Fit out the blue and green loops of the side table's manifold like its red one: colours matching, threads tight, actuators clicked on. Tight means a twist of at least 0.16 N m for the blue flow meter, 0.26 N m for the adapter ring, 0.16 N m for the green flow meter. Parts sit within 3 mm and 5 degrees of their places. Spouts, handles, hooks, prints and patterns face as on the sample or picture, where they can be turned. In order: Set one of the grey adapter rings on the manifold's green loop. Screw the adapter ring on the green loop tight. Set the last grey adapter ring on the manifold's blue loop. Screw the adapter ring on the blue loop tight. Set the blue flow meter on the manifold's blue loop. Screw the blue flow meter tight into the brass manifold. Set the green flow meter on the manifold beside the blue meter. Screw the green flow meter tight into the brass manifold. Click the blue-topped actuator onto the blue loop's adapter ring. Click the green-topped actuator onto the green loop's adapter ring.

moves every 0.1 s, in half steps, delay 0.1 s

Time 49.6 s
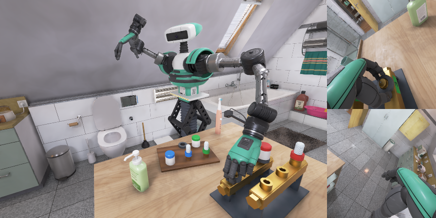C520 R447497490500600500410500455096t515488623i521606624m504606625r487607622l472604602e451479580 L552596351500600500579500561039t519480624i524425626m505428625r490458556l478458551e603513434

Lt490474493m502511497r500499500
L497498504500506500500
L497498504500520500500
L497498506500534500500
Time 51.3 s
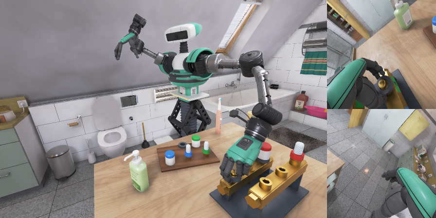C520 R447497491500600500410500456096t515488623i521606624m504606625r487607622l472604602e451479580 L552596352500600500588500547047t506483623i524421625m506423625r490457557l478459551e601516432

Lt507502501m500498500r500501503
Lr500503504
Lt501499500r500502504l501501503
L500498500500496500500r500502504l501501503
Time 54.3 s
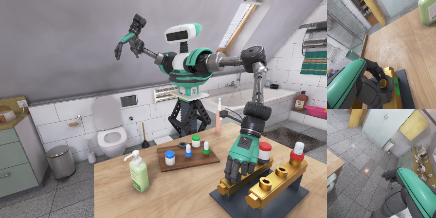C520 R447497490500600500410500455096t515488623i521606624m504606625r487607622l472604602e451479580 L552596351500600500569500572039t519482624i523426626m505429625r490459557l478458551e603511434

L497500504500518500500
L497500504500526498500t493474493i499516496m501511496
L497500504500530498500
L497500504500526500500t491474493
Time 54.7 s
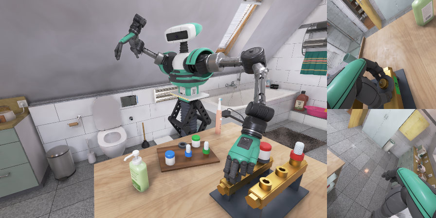C520 R447497490500600500410500455096t515488623i521606624m504606625r487607622l472604602e451479580 L552596351500600500576500566039t519481624i524426626m505429625r490458556l478458551e603513434

L497498504500516500500
hold
Lt489473493
hold
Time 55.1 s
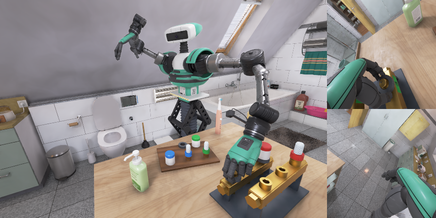C520 R447497490500600500410500455096t515488623i521606624m504606625r487607622l472604602e451479580 L552596351500600500582500557039t520481624i523426625m505429625r490458556l478458551e602514433

L497498506500500500500t497486497i500509498m501506498
L497496508500490500500t508500500i500501500m499500500
L497496508500486500500t509502500i499499500m499499500
Lt508503500i499498500m500498500
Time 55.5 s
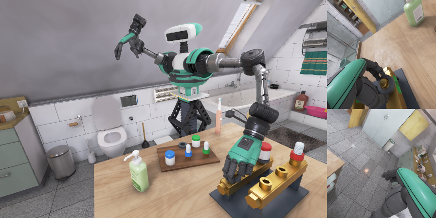C520 R447497490500600500410500455096t515488623i521606624m504606625r487607622l472604602e451479580 L552596351500600500580500560039t512481624i524425625m505429625r490458556l478458551e603514434

Lt505502500i500498500m500498500
Lt502502500i500497500m500498500
L500500500t499506500i500494500m501492500r500502502l500501501
Lt497505500m502490500r500502506l500501503
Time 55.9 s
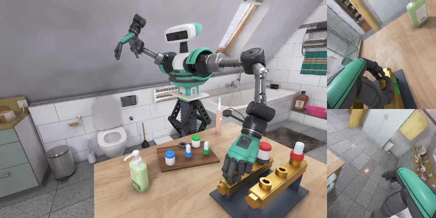C520 R447497491500600500410500456096t515488623i521606624m504606625r487607622l472604602e451479580 L552596352500600500578500563045t520484624i523423626m504426625r490458556l478458551e603513434

Lt496503500i500497500m502493500l500501503
Lt497500500i501500500m501499500l501502506
L499488504500504500500t498501500i500499500m500499500r500500502l500501503
L497470508500514500500r500500502l500500503
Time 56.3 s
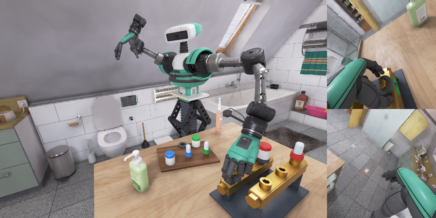C520 R447497490500600500410500455096t515488623i521606624m504606625r487607622l472604602e451479580 L552596352500600500578500563056t516489624i523418625m506417625r490460562l478460555e603513434

L486464532500526500500m500499500r500500502l500500502
L473468566500536500500i500499500r500500502l501501502
L459478597500542500500r500500502l501500501
L451488613500542500500r500500502l501500501
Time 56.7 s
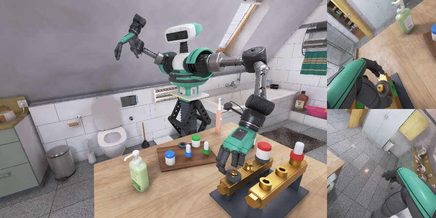C520 R447497490500600500410500455096t515488623i521606624m504606625r487607622l472604602e451479580 L549590359500600500588500548058t515490624i523417625m506417625r490460564l478461559e607511437

L447496621500544500500
L447500621502546500500
L447500621502546500500
L449500621502546500500
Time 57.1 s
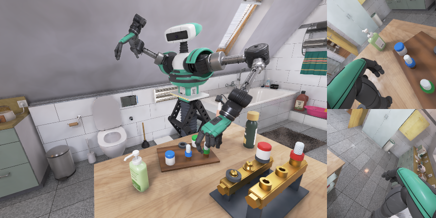C520 R447497491500600500410500455096t515488623i521606624m504606625r487607622l472604602e451479580 L538588383500600499598500518058t515490624i523417625m506417625r490460566l479461559e613508442

L449500621502548500500
L447502621502548500500
L448516617502550500500
L453536610502554500500
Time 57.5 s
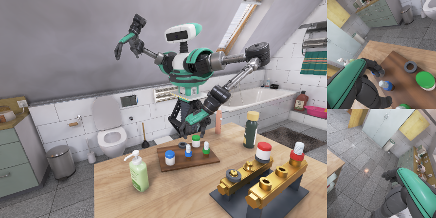C520 R447497490500600500410500455096t515488623i521606624m504606625r487607622l472604602e451479580 L527589408500600499599500484058t515490624i523417625m506417625r490460566l479461560e614507444

L464558583502554500500
L477580551500550500500
L490578525500538500500
L496560510500526500500
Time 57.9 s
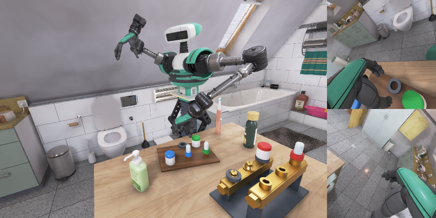C520 R447497491500600500410500455096t515488623i521606624m504606625r487607622l472604602e451479580 L519600426500600500585500448058t515490624i523417625m506417625r490460566l479461560e606512436

L500534502500514500500
hold
L502500502
hold
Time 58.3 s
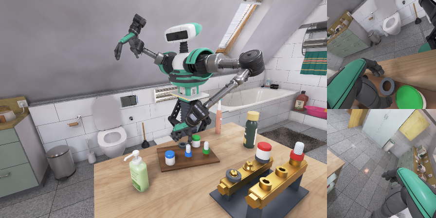C520 R447497490500600500410500455096t515488623i521606624m504606625r487607622l472604602e451479580 L519609427500600500578500437058t515490624i523417625m506417625r490460566l479461560e601515432

hold
L500506498
L500514498t500499500
L500520498t500494500i500506500m500506500
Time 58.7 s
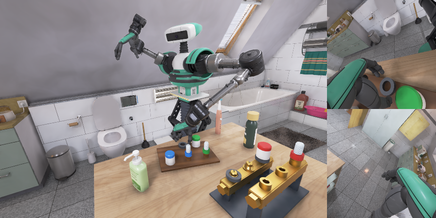C520 R447497490500600500410500455096t515488623i521606624m504606625r487607622l472604602e451479580 L519609427500600500578500438058t515490624i523417625m506417625r490460566l479461560e601515432

L500520500i500510500m500510500
L500514500i500505500m500505500
Lt500496500i500505500m500505500
Lt500496500
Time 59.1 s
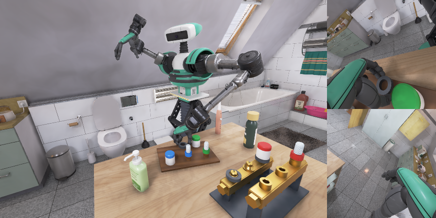C520 R447497490500600500410500455096t515488623i521606624m504606625r487607622l472604602e451479580 L519613427500600500578500438045t515484624i523424626m506424625r490460566l479461560e599516431

hold
Lt500491499i500505499m500504499r500500499
Lt502475494i499512497m500511496r500500497l500500498
Lt503463488i498518495m499517493
Lt503468490i498516496m499515495r500500497l501500497
Lt502471492r500500497
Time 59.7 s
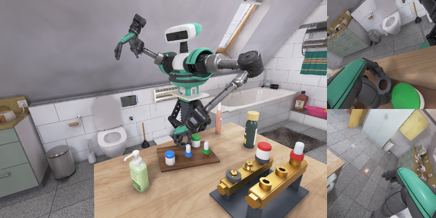C520 R447497490500600500410500455096t515488623i521606624m504606625r487607622l472604602e451479580 L519613427500600500578500438039t515481624i524427625m506427625r490460564l479461558e599516431

L500488500500492500500t502476494i499513497m500512497l501499498
L500472500500482500500t501480496i499511498m501510498r500500497l500500498
L502452502500466500500t501484497i499509499m501508499l500500498
L502438502500448500500t500488498i499507499m501506499r500499497l500500498e552470539
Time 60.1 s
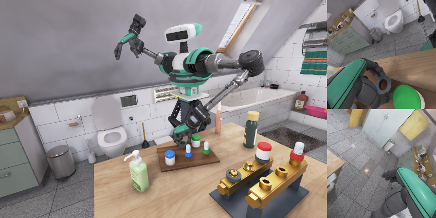C520 R447497490500600500410500455096t515488623i521606624m504606625r487607622l472604602e451479580 L519611427500600500582500443040t515481624i524427625m506427625r490460561l479460555e601515432

L502432500502436500500t500491499i499505500m500505499r500499497l500499498
L502434498502434500500t500493499i499504499m500504499l500499498
L507440493502434500500r500499499
L510448488502432500500r500498499l500499499e520438536
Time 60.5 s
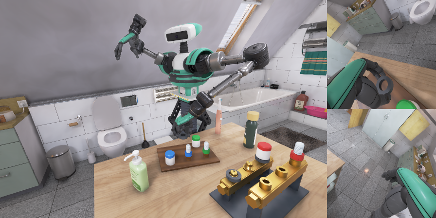C520 R447497491500600500410500455096t515488623i521606624m504606625r487607622l472604602e451479580 L519597426500600500598500481041t515482624i524427626m506426626r490459558l478460553e611507441

L515456480502432500500t501490498i499505499e516448535
L518462477502434500500t501486498i499507499m500507498e521470534
L523470469502434500500t501484497i499508499e527498533
L529476460500432500500t501482497i499509499m500508498r499499499e531516532
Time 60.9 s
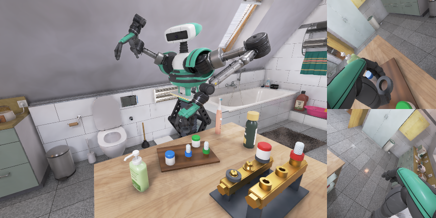C520 R447497490500600500410500455096t515488623i521606624m504606625r487607622l472604602e451479580 L522588423500600500596500530041t515482624i524427625m506426626r490457557l478459552e615496448

L534486455500432500500l500500499e526526525
L539492450500432500500t501484497e521528518
L540496446500432500500t501485498i499508499
L542498444500432498500t501488498i499507499m500506498
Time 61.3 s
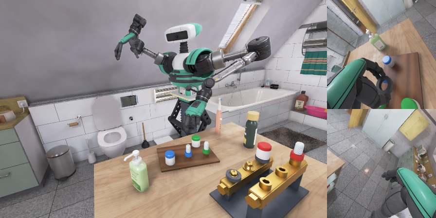C520 R447497491500600500410500455096t515488623i521606624m504606625r487607622l472604602e451479580 L529584414500600500570500572040t515482624i524427626m506426626r489457556l478459551e621501454

L542500444500432498500t501489498i499506498
L542502442500432500500t501490499i499505499m500505499
L542502442500432500500t501491499i499504499m500504499
L544500445500434498500t501488498i499505499m500505499
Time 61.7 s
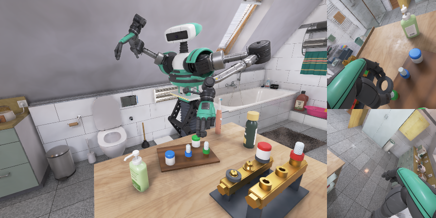C520 R447497490500600500410500455096t515488623i521606624m504606625r487607622l472604602e451479580 L538584402499600500527500596041t515482624i524427625m506427625r489457556l478459551e621504453

L542500444500434498500t501487498i499507499m500506498
L542500444502432500500t501486498e481522470
L542500444500432500500
L542500444500434498500
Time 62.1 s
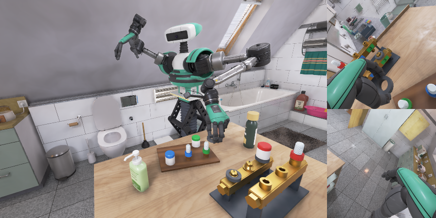C520 R447497490500600500410500455096t515488623i521606624m504606625r487607622l472604602e451479580 L548584390499600500478500598041t516482624i524427625m506427625r489457556l478459551e617508447

L542502444500434498500
L542500444500434500500
L544500441500436500500t500488498
L549500435500438498500
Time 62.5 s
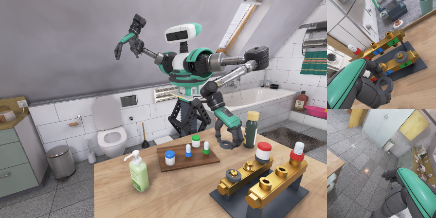C520 R447497490500600500410500455096t515488623i521606624m504606625r487607622l472604602e451479580 L557584378499600500435500576041t516482624i524427626m506427625r489457556l478459551e611511440

L549504437500438498500
L544508445500436500500
L531512459500436500500
L521514473500438500500
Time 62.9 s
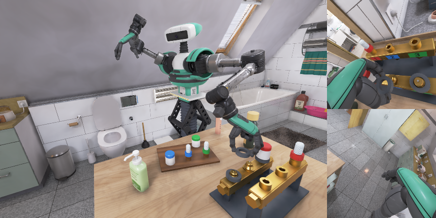C520 R447497490500600499410500455096t515488623i521606624m504606625r487607622l472604602e451479580 L567585365500600500407500538041t516482624i524427626m506427625r489457556l478459551e602514433

L511510486500454500500
L505504495500478498500
hold
L500498502
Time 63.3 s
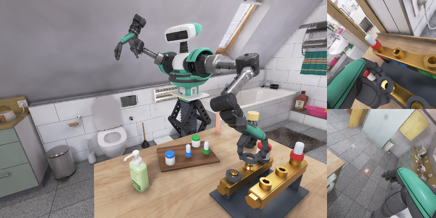C520 R447497490500600500410500455096t515488623i521606624m504606625r487607622l472604602e451479580 L570587361500600500400500506041t516482624i524427626m506427625r489457556l478459551e594517428

hold
L500504500
L502512500
L502518500
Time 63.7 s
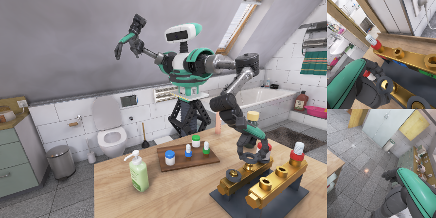C520 R447497491500600500410500455096t515488623i521606624m504606625r487607622l472604602e451479580 L570587361500600500400500506041t516482624i524427626m506427625r489457556l478459551e593517428

L502520500
L500520502
L500520502
L500520500
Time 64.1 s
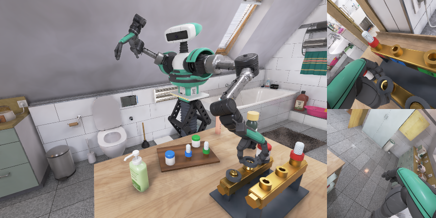C520 R447497490500600500410500455096t515488623i521606624m504606625r487607622l472604602e451479580 L570591361500600500400500506041t516482624i524427626m506427625r489457556l478459551e593517428

L500518500
L500512500498518502500
L500504500498546500500
L500500500500572500500
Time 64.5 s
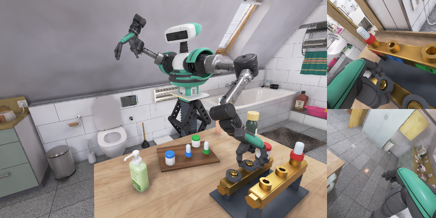C520 R447497490500600500410500455096t515488623i521606624m504606625r487607622l472604602e451479580 L570595361500600500401500511041t516482624i523427625m506427625r489457556l478459551e593518428

L500502500500588500500e563480537
L500500500500596500500
L500500500500598500500t500486498i500506499m500505499
L498500500500600502500e558476550
